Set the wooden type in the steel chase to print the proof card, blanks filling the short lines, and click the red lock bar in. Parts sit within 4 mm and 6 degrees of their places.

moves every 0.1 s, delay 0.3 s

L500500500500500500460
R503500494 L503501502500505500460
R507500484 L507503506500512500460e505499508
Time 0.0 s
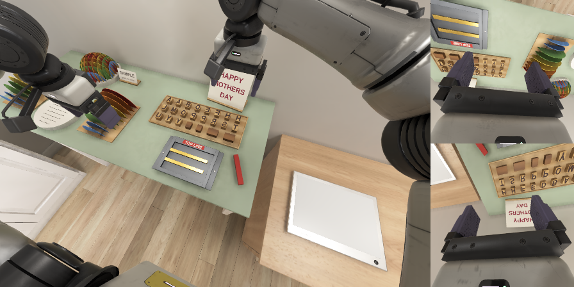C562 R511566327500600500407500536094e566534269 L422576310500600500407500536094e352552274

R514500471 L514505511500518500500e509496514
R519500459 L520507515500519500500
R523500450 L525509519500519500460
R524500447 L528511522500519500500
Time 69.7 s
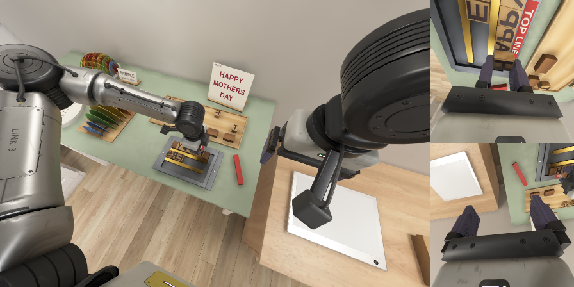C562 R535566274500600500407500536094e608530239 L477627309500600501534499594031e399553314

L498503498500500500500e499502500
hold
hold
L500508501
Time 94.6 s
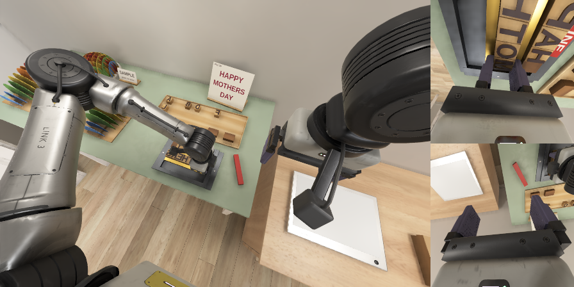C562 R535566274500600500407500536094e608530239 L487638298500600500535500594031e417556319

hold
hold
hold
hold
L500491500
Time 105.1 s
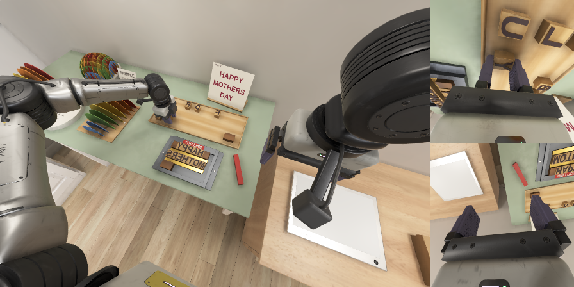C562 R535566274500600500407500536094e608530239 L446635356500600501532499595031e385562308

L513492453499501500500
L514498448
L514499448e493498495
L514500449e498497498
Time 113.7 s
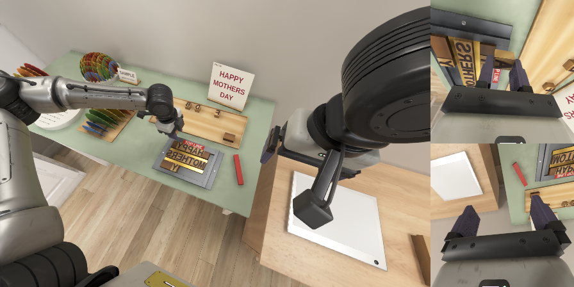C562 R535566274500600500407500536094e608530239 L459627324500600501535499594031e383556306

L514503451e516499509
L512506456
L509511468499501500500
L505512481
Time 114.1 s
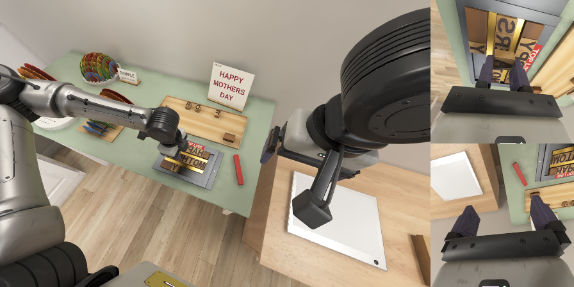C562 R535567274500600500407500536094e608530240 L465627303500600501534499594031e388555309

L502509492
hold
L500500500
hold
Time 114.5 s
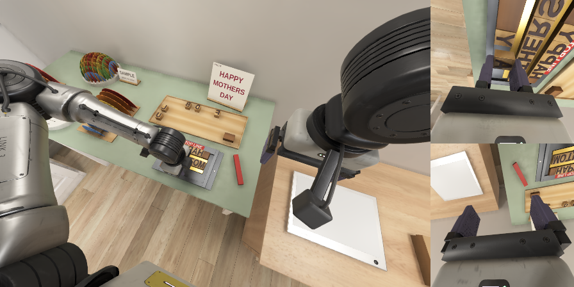C562 R535566274500600500407500536094e608530239 L467631293500600500535500594031e393558312

L500501500
L500507500
L500514500
L499515501
L498512501
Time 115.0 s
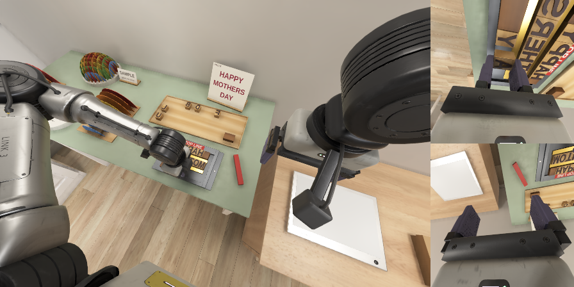C562 R535566274500600500407500536094e608530239 L467633293500600500535500594031e393558312

L497508501
L496505502500500500510
L497502502501500500505
hold
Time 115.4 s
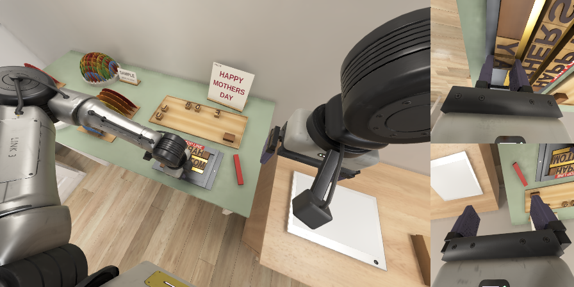C562 R535566274500600500407500536094e608530239 L467638293500600500535500594031e393562313

L498500501500500500500
hold
L501500500
hold
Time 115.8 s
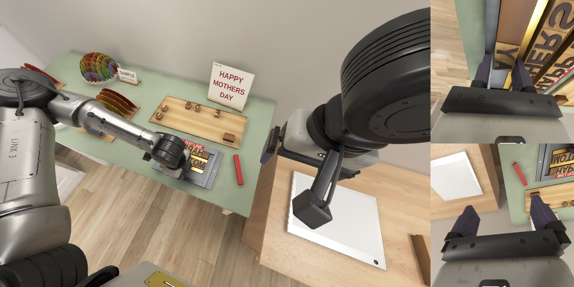C562 R535566274500600500407500536094e608530239 L466638294500600500535500594036e392562312

hold
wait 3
L500490500
L500480503
L502474514e495483495
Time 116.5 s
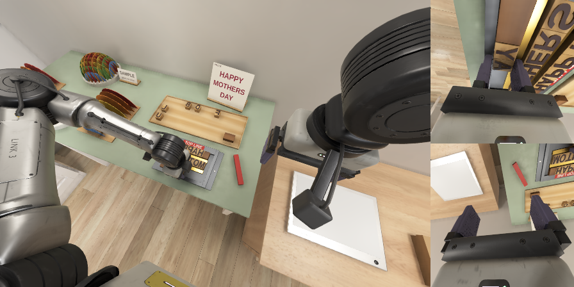C562 R535566274500600500407500536094e608530239 L466638294500600500535500594036e392562312

L504476527500500500509e497482496
L507484541500499500500e499488498
L508493550e503495501
L509499554e508499504
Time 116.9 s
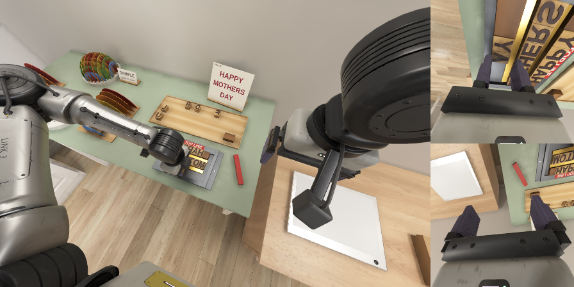C562 R535566274500600500407500536094e608530239 L467630297500600500535500594036e391555311

L509499555
L509500555
L509500555
L509500555e521502509
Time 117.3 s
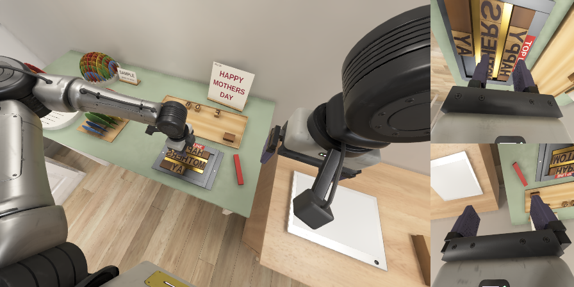C562 R535566274500600500407500536094e608530239 L471627321500600500535500594045e394555312

L509501555e522503509
L509500555e526506510
L509501554501499500500e529507510
L509501552e532507510
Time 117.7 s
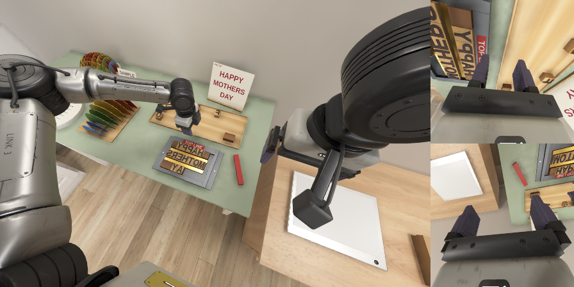C562 R535566274500600500407500536094e608530240 L474627341500600500535500594045e402556315

L509501549
L507501539
L505501527
L502501514
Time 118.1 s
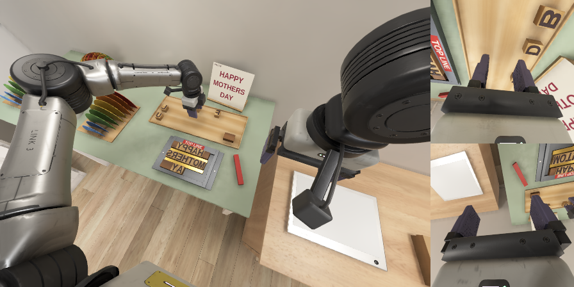C562 R535566274500600500407500536094e608530240 L478627363500600500534500594045e414560319

hold
hold
hold
L500510500
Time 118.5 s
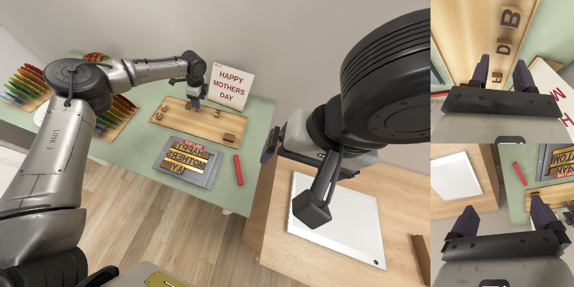C562 R535567274500600500407500536094e608530239 L479627373500600500534500594045e420562320

L500520500
L500525499
L500523499500500500480
L500516500e504507501
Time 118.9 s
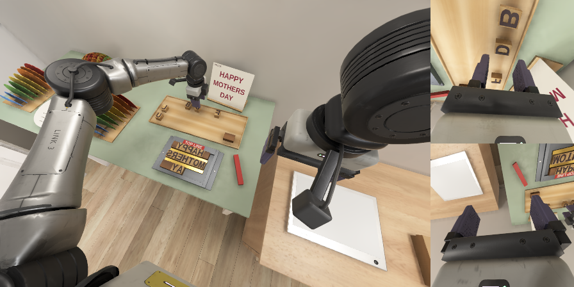C562 R535567274500600500407500536094e608530239 L479630373500600501534500594045e420564320

L500509501e504502501
L501503501
L500501500
hold
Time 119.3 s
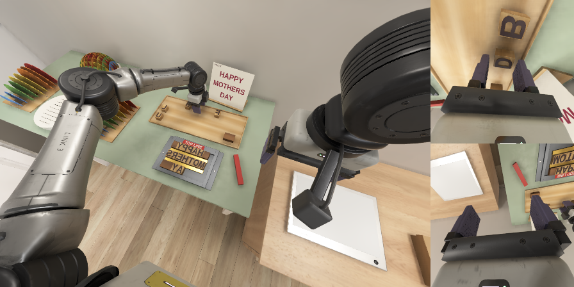C562 R535566274500600500407500536094e608530239 L479638373500600500534500594045e421567321

hold
hold
L500500500500500500493
L500500500500500500504
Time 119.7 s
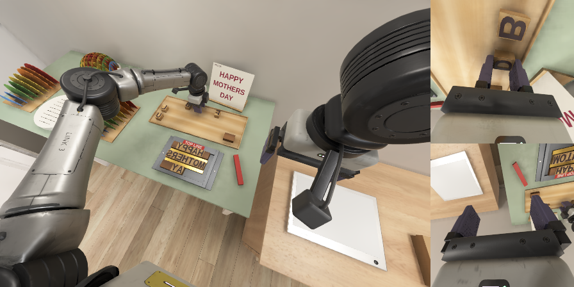C562 R535567274500600500407500536094e608530240 L479639373500600501534499594031e421567321

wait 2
L500489499
L500479497
L499472486
L498474471
L496482456e473479493
L495493447
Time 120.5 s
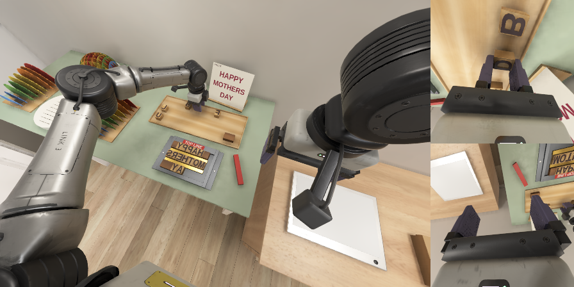C562 R535566274500600500407500536094e608530239 L479633372500600501534499594031e418563320

L495499443
L496500441
L496500441e479492492
L496501442499501500500e484492493
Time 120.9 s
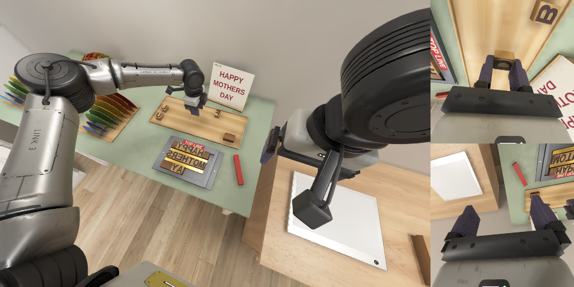C562 R535566274500600500407500536094e608530239 L478626353500600501534499594031e406557317

L496501442
L496501442
L496500441
L496501442e497497499
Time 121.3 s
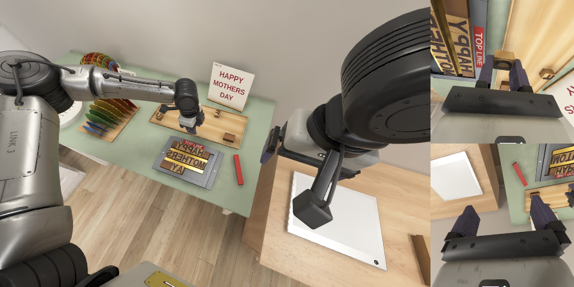C562 R535566274500600500407500536094e608530239 L476626330500600501534499594031e399554314

L496502444e501497501
L496505448499501500500e507500502
L497511461
L498513477
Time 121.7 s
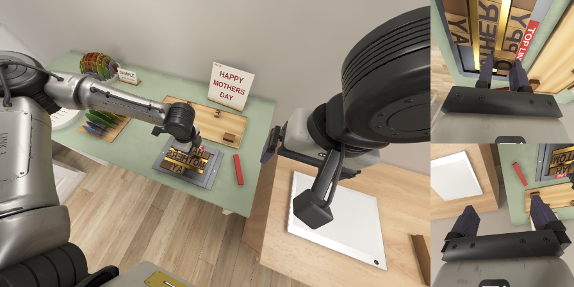C562 R535567274500600500407500536094e608530240 L474627305500600501534499594031e398554313

L500509490
hold
hold
hold
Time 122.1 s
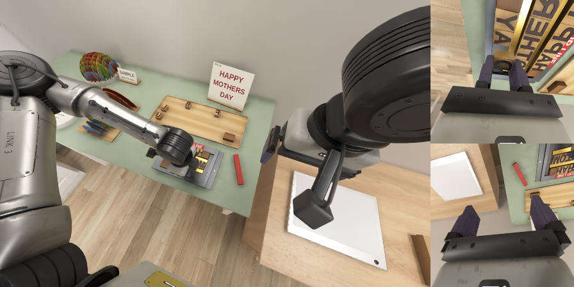C562 R535566274500600500407500536094e608530239 L473631291500600500535500594031e400555315

L499507500
L499514501
L499516500
L499513500
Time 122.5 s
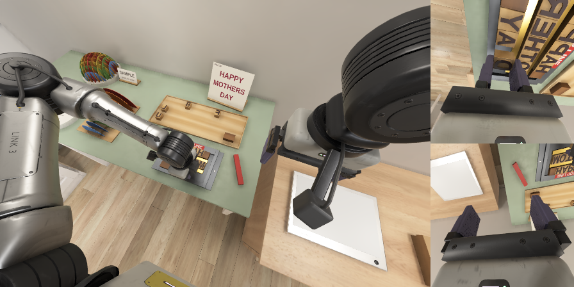C562 R535566274500600500407500536094e608530239 L473632291500600500535500594031e400556315

L497508501
L496505502500500500510
L497502502500500500505
L498501501
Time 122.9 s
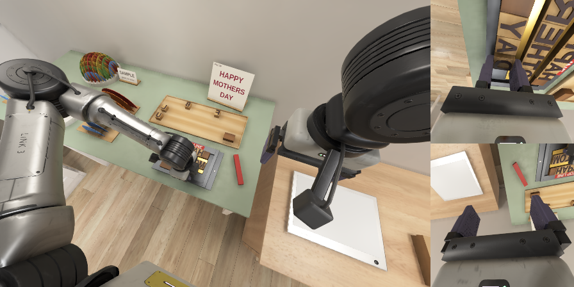C562 R535566274500600500407500536094e608530239 L473637291500600500535500594031e401560315

hold
hold
hold
hold
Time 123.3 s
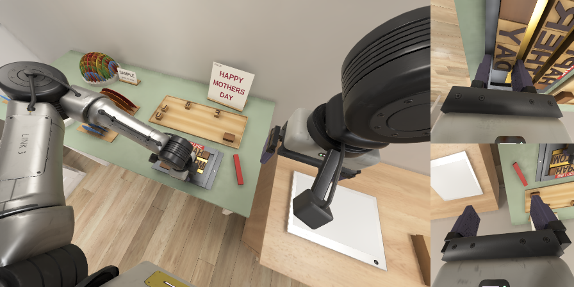C562 R535566274500600500407500536094e608530240 L472638292500600500535500594040e400560315

hold
hold
hold
L500490500
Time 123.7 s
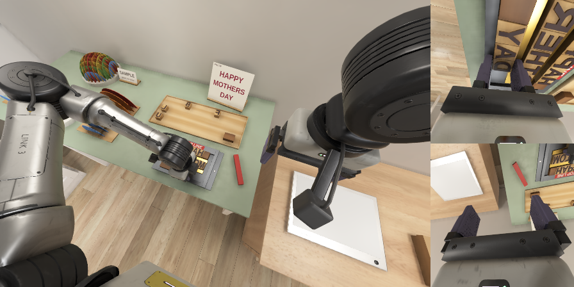C562 R535566274500600500407500536094e608530239 L471638292500600500535500594036e400560315

L502480502
L510475510
L520477520500500501509
L531484530500499500500e525486506
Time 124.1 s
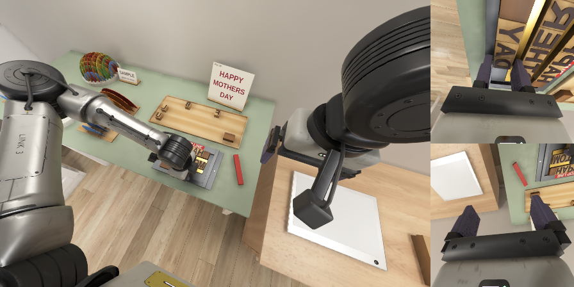C562 R535566274500600500407500536094e608530239 L472634292500600500535500594036e399558315

L538493536
L539499539
L539500539
L540500539
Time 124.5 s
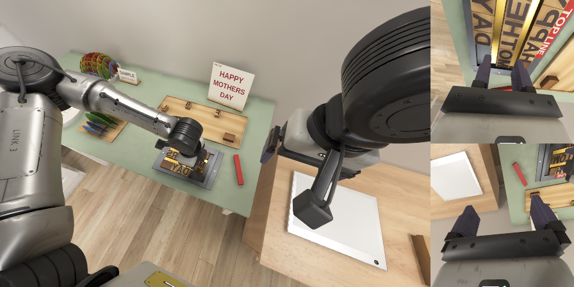C562 R535566274500600500407500536094e608530239 L483627303500600500534500594045e408553317

L540500539e538503506
L539501539501499500500e538502504
L536501536
L528501528
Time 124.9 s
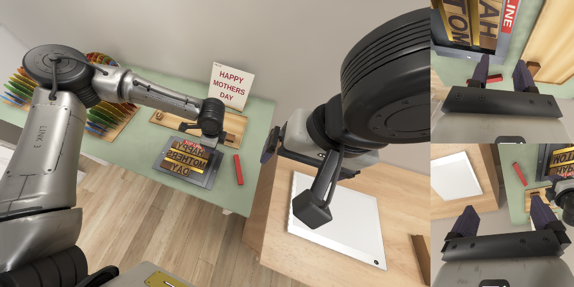C562 R535566274500600500407500536094e608530239 L500627319500600500534500594045e423555320

L519500519
L509500510
L503500504
hold
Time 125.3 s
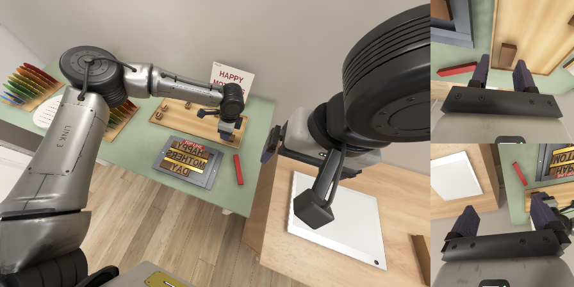C562 R535566274500600500407500536094e608530239 L513627332500600500534500594045e435556321

hold
L502511499
L503521498
L502526498500499500500
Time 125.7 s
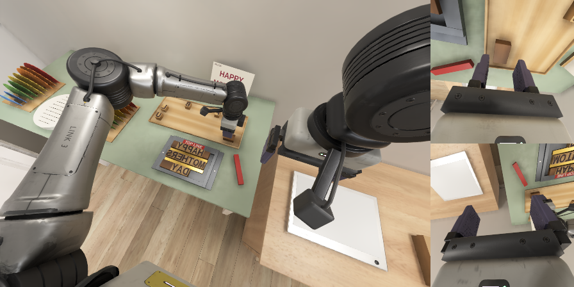C562 R535566274500600500407500536094e608530239 L513627332500600500534500594045e436557321

L501523499500499500480e505511501
L500516501e504506500
L500508501
hold
